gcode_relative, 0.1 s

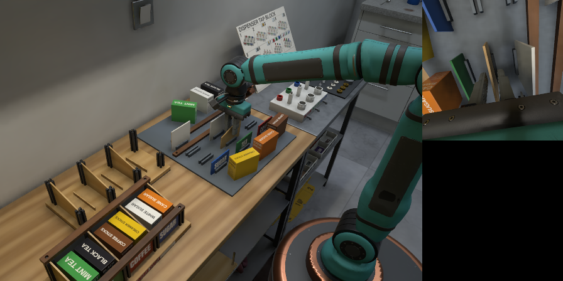R 568 59 65, -1 0 -100, 100 1 -1, 20. Camera 20 881 780, 48 -62 -62, -77 -64 5

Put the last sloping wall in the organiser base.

G4 P0
